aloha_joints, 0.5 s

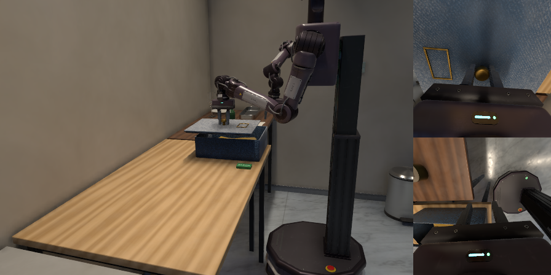R joints 86 67 -121 139 -63 -34 65, 280 -225 927, 14 0 -99, -99 0 -14, 45. L joints 14 -6 -18 98 -5 -113 -66, 482 72 961, 0 0 -100, 100 0 0, 31. Torso joints 831. Base. Camera 58 1607 1333, 31 -91 -27, -95 -31 -4
[0.242, -0.113, -0.314, 1.711, -0.087, -1.977, -1.156, 0.28, 1.502, 1.162, -2.115, 2.420, -1.101, -0.594, 1.134, 0.41, 0.831, 0.000, 0.000, 0.000]

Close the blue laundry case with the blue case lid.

[0.231, -0.133, -0.412, 1.710, -0.073, -1.975, -1.071, 0.00, 1.502, 1.161, -2.115, 2.420, -1.101, -0.594, 1.135, 0.41, 0.831, 0.000, 0.000, 0.000]
